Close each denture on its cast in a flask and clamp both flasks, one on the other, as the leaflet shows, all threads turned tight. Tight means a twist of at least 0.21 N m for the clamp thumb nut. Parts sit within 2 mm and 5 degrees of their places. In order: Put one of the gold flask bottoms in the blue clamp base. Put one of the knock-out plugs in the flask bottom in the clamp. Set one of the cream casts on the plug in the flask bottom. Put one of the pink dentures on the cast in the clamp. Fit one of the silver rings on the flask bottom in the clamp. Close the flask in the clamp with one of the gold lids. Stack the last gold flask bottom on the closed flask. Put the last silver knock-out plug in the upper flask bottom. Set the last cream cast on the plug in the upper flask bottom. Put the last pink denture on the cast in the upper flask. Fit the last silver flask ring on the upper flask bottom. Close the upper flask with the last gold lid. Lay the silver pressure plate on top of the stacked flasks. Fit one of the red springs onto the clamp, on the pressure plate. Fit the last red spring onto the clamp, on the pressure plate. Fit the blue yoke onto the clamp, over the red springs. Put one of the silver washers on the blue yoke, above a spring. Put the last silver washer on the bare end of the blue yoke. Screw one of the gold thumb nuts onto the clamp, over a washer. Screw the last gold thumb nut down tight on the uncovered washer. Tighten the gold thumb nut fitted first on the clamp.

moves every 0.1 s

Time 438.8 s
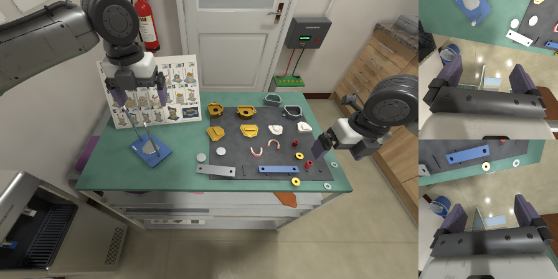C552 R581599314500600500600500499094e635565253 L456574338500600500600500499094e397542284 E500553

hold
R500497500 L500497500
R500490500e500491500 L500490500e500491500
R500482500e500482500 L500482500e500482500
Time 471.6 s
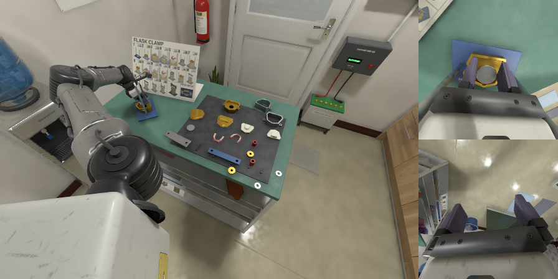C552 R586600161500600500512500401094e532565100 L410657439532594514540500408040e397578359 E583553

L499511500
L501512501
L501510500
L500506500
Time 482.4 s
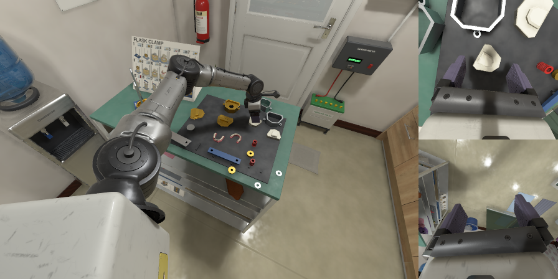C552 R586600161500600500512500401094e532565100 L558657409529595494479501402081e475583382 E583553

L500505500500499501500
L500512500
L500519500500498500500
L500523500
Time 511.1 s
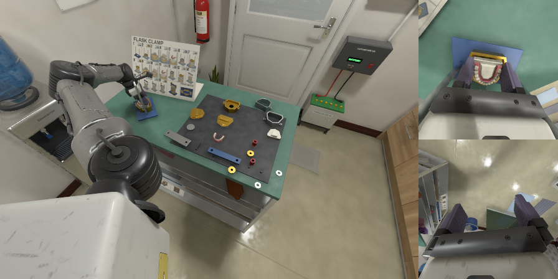C552 R586599161500600500512500401094e532565100 L409656439527595512539500408052e398575361 E583553

hold
hold
L500500499500500500510
L500500500500500500508
L500500500
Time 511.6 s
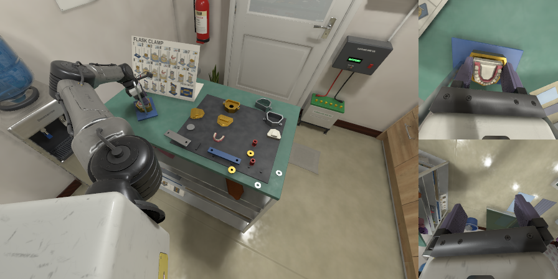C552 R586599161500600500512500401094e532565100 L410656439527595512539500408055e398575361 E583553

hold
hold
hold
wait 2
L499493500
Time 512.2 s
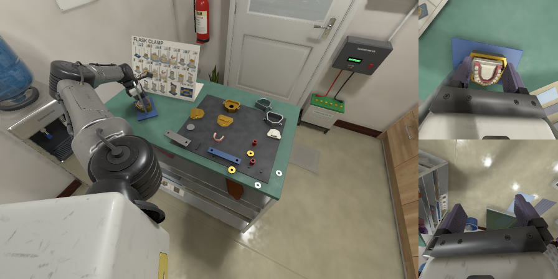C552 R586599161500600500512500401094e532565100 L410656439527595512539500408060e398575361 E583553

L496486498
L483484493
L470485486
L466486477e479487479
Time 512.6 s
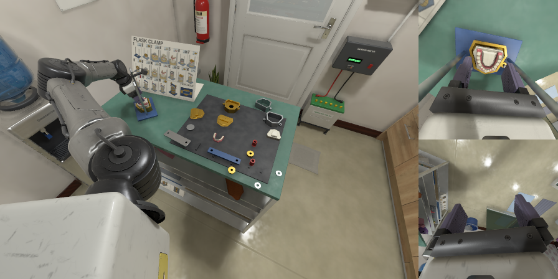C552 R586599161500600500512500401094e532565100 L405650437527596512539500408060e394571356 E583553

L470487469e477480473
L482486459499500501500
L495486451
L505486449e487454468
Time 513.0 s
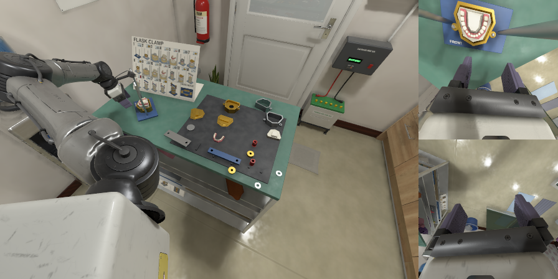C552 R586600161500600500512500401094e532565100 L394644419526596511539500408060e384560342 E583553

L512487450e508437485
L523485457499500501500e524432498
L537481466498500503500e531441504
L549480482e535453511
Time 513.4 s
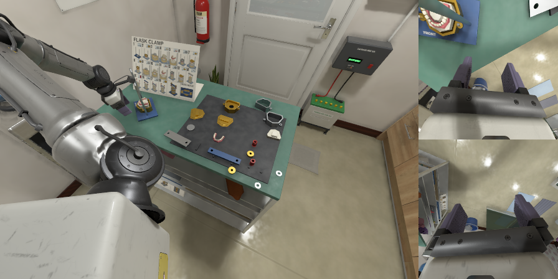C552 R586600161500600500512500401094e532565100 L402638402524596511540501408060e391533339 E583553

L556480500499500501500e534469517
L559481515499500502500e532481520
L558483523498500502500e527491521
L556484528e525498523
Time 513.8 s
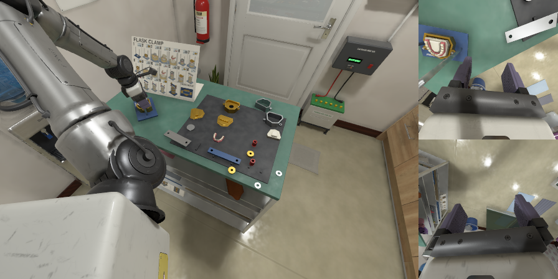C552 R586600161500600500512500401094e532565100 L428629405520597509540500408060e405523347 E583553

L553484532499500501500e524502523
L550486532e524505523
L545488530500500501500e520509521
L534491523
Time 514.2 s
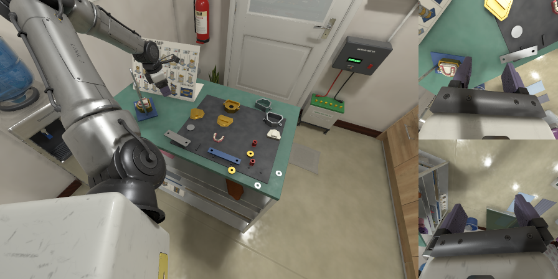C552 R586600161500600500512500401094e532565100 L450622418519598508540500408060e415525357 E583553

L522494515
L511497508500500500500
L504499503
hold
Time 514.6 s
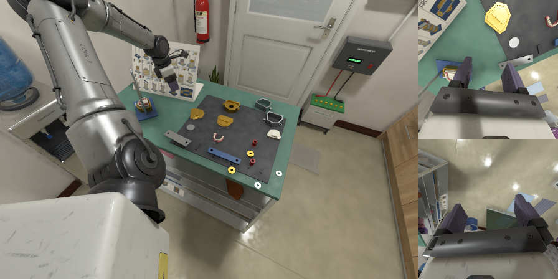C552 R586600161500600500512500401094e532565100 L456621422518598508540500408060e419527360 E583553

hold
hold
L500501500
L504503500499500500500
L509507500498499501500e502509507
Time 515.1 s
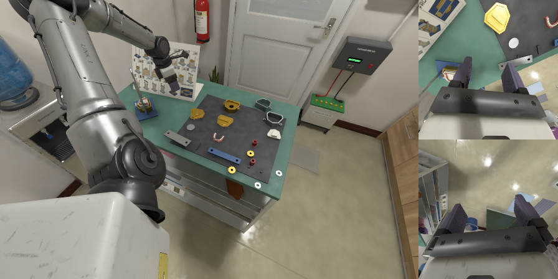C552 R586600161500600500512500401094e532565100 L457621422518598507540499408060e419527360 E583553

L516512501496498501500e502515511
L522516501495497502500e505521515
L528519501494496503500e508526518
L535521501495495503500e511531521
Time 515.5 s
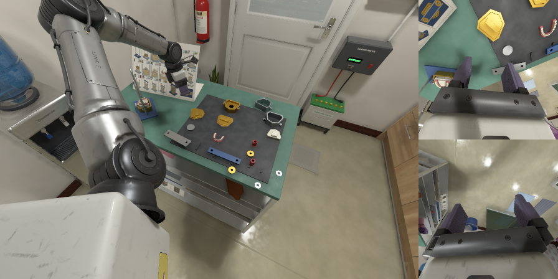C552 R586600161500600500512500401094e532565100 L468629423515599500544493411060e421536366 E583553

L540522502496494504500e515534522
L546522502496493505500e520538523
L551520503498491506500e525539522
L556516503501489507500e529540520
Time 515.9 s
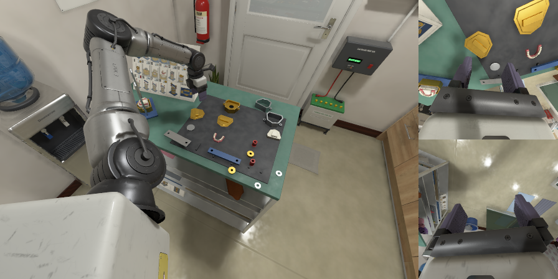C552 R586600161500600500512500401094e532565100 L488638424507600497555494417060e429552376 E583553

L560512503503487506500e534540518
L563507503505485505500e538538515
L566503500505484504500e543536512
L567499493503485502500e545532508
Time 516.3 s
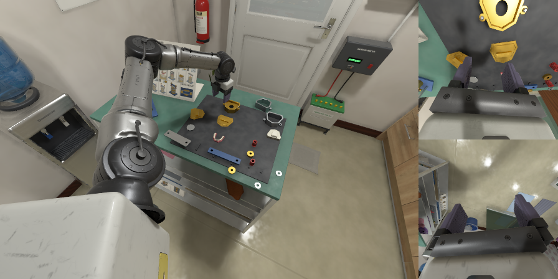C552 R586600161500600500512500401094e532565100 L516640424499600503572503431060e446568383 E583553

L566496487500487500500
L563492483499488499500
L559488481498489499500e544518499
L553485480498490499500e542511497
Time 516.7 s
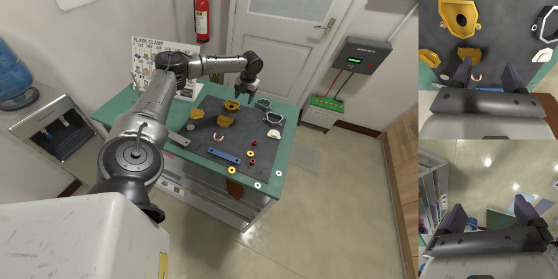C552 R586600161500600500512500401094e532565100 L540637417500600501583501444060e466580383 E583553

L547483481499491499500
L539485483500493500500
L532487485500494500500
L524489488499496500500
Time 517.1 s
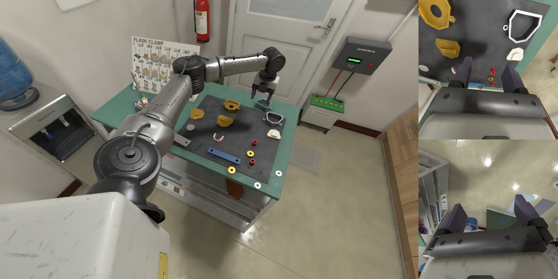C552 R586600161500600500512500401094e532565100 L559630409500600500589500454060e481582381 E583553

L515492492499497500500
L507496496
L502499498
hold
hold
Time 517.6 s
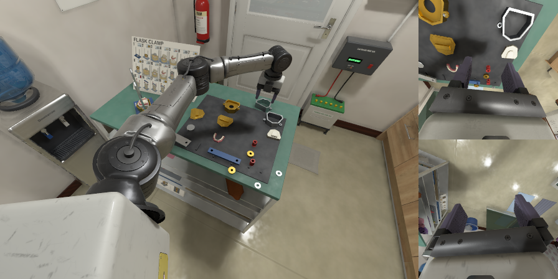C552 R586600161500600500512500401094e532565100 L562628407500600500590500456060e485582380 E583553

hold
L504504500500500500527
L509510499
L517520498
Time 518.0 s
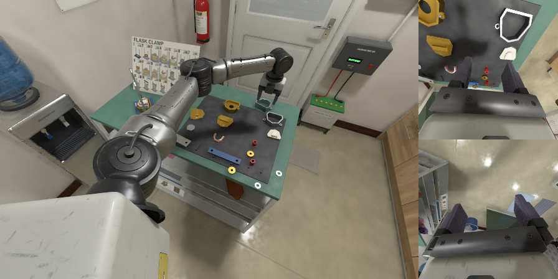C552 R586600161500600500512500401094e532565100 L564631407500600500590500456061e487583379 E583553

L523529497
L528535496501500500500
L529536496
L525535497
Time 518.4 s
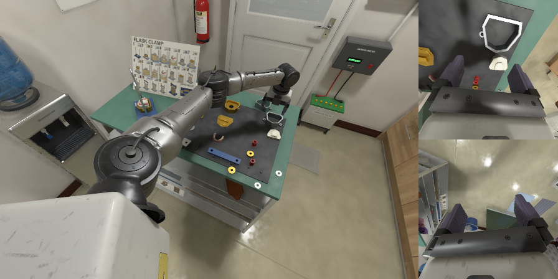C552 R586600161500600500512500401094e532565100 L576646405500600500590500456087e500590373 E583553

L520533498
L511525499
L504516500
L500508501
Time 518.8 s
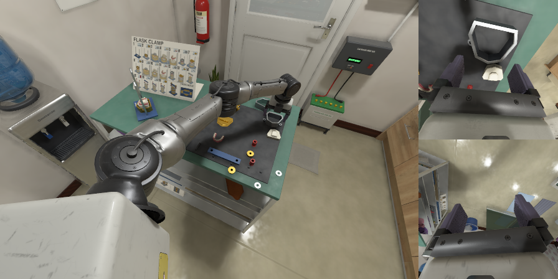C552 R586600161500600500512500401094e532565100 L580655405500600500590500456087e509595367 E583553

hold
hold
hold
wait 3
L501506500
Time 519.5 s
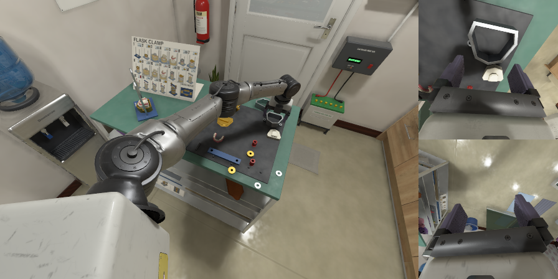C552 R586600161500600500512500401094e532565100 L580656405500600500590500456087e509595367 E583553

L501512500
L501519500
L501522500
L501520500
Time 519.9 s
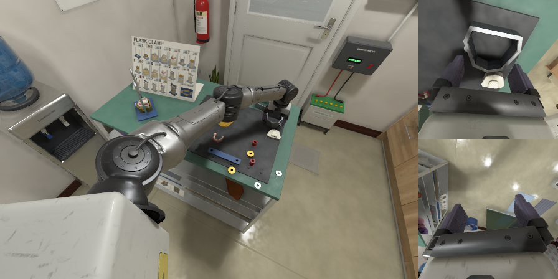C552 R586600161500600500512500401094e532565100 L581663405500600500590500456087e512599364 E583553

L500515500
L500507501
hold
hold
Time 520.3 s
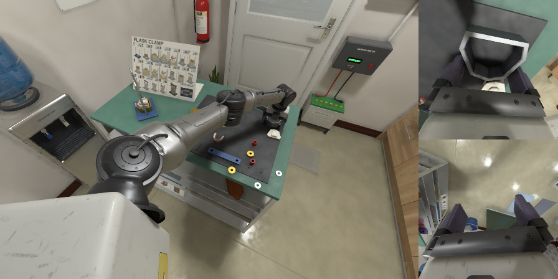C552 R586600161500600500512500401094e532565100 L581667405500600500590500456087e514600362 E583553

L500500500500500500460
L500500500500500500460
L500500500500500500460
hold
L500500500500500500460
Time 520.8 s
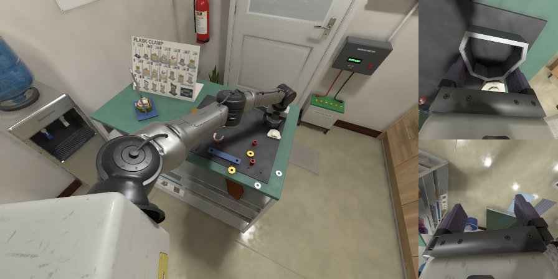C552 R586600161500600500512500401094e532565100 L581667405500600500590500456075e514600362 E583553

L500500500500500500460
L500500500500500500490
L500500500500500500490
L500500500500500500490
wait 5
L500493500
L499484500
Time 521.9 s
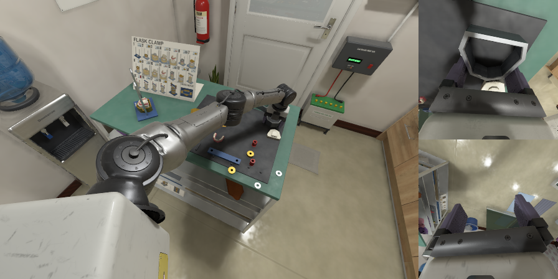C552 R586600161500600500512500401094e532565100 L581667405500600500590500456075e514600362 E583553

L491473500500501500500e474484522
L479466500500502500500
L462469499499503500500
L451476497499504500500
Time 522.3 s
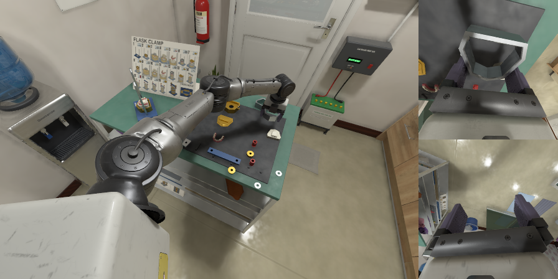C552 R586600161500600500512500401094e532565100 L572653405500600501589500454075e498593374 E583553

L443483497500505500500
L440487497499505500500
L437489497499506500500
L436490496499506500500
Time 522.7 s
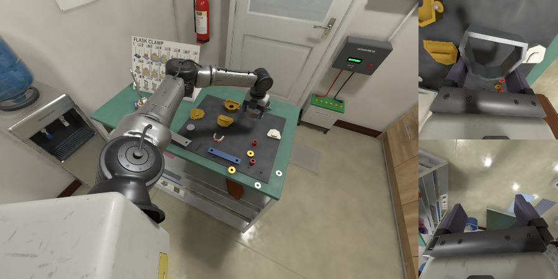C552 R586600161500600500512500401094e532565100 L547647404501600501585500447075e469583383 E583553

L435491496499506501500
L436491496500506501500
L436490497500506500500e445464493
L435491497499505500500
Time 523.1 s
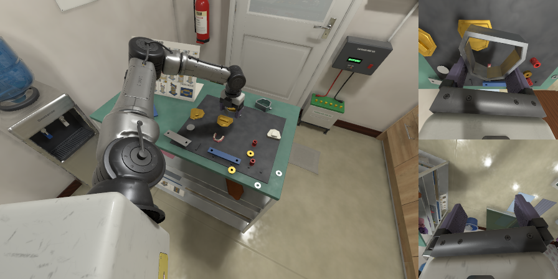C552 R586600161500600500512500401094e532565100 L519643402500600501579500439075e445568382 E583553

L435491497499505500500
L435491496500506501500
L436490496500506500500
L436491497500506500500
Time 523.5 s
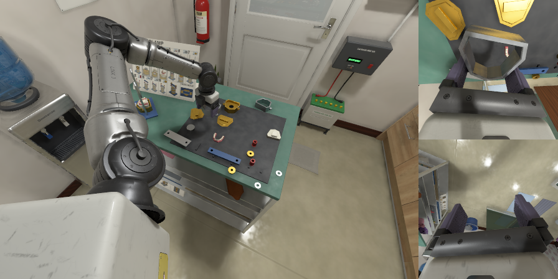C552 R586600161500600500512500401094e532565100 L495640400500600500575500433075e425553375 E583553

L436491497500506500500e458477472
L436491497500505500500e458481469
L437491496500505500500e461483467
L437490496500506501500e464485466
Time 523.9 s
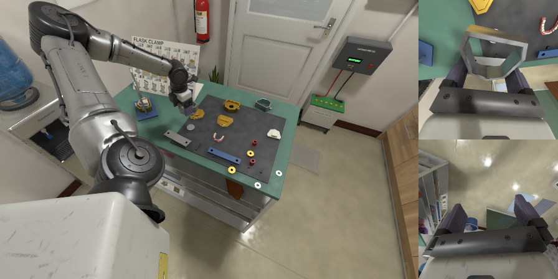C552 R586600161500600500512500401094e532565100 L464636399501600501568500427075e407544361 E583553

L436490497500506501500e466488465
L436491497500505500500e468491464
L437492498500505500500e469497464
L437492499500506500500e473498465
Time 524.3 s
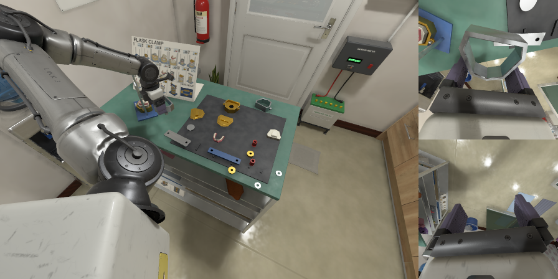C552 R586600161500600500512500401094e532565100 L436632398500600500561500421075e392540346 E583553

L440494500499506500500e494479478
L443495502500506500500e517461494
L443495506501506501500e521465500
L439497509501506501500e510485500
